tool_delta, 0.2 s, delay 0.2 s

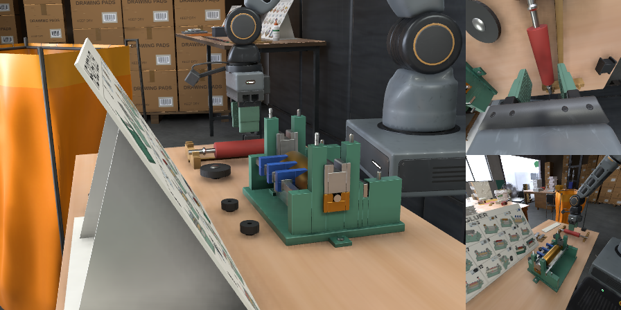R 19 217 1080, 1 100 -1, -22 1 97, 48. Base. Camera 297, -1 25 97, 100 3 0

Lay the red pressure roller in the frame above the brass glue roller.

R501500504500500500500 B500500500
